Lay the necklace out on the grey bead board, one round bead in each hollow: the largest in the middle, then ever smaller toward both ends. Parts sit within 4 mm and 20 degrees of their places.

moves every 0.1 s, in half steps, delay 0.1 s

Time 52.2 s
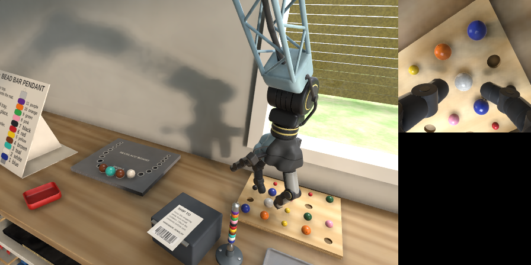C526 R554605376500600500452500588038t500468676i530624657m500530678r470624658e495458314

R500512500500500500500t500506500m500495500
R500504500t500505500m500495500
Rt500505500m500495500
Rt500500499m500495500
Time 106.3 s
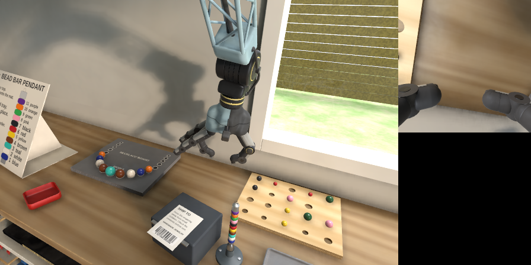C526 R525594400495599514403492521045t500462661i530625657m500530660r470625657e491449311

R586502475503506502500i500497503m500497499r500497503
R586504475503506502500t500499499i500499500m500500501r500499500
R587504477504506500500t500503499
R587506477503506499500t500501499i500499500m500499500r500499500
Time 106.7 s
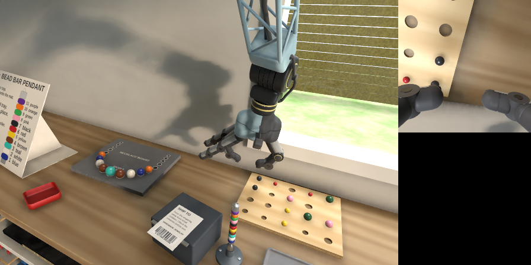C526 R541595396494599516403490524042t500464659i530624658m500529659r470624658e500454305

R585508480503506499500t500499500i500503497m500501500r500503497
R585510480504506500500t500502500
R586510478504508500500t500502500i500505496r500505496
R586508478504508500500i500505496r500505496
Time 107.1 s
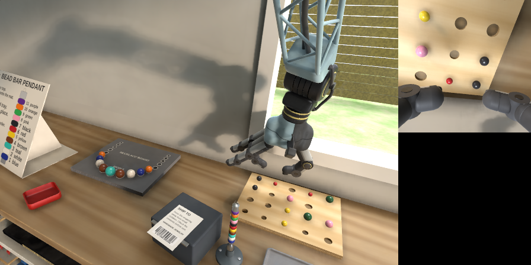C526 R561597390494598519405489529041t500466658i530620662m500530660r470620661e508462300

R585510480504508500500i500505496r500505496
R585514480504510500500
R585514480504510500500
R579512483503508499500
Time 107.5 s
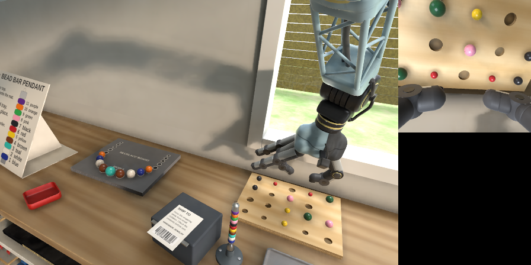C526 R579599386494597522407487534040t500467658i530623658m500530660r470623658e515472296

R572510483503508499500i500502498r500502498
R562510487503508499500
R552508488503506499500
R537506493503504499500
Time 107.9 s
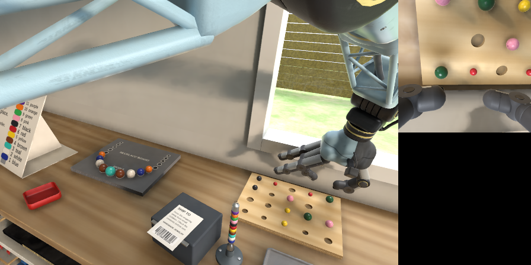C526 R592601383495597524409486539040t500467658i530623659m500530660r470623659e520483294

R526504495501504498500i500503497
R517502496
hold
R501500498501500498500
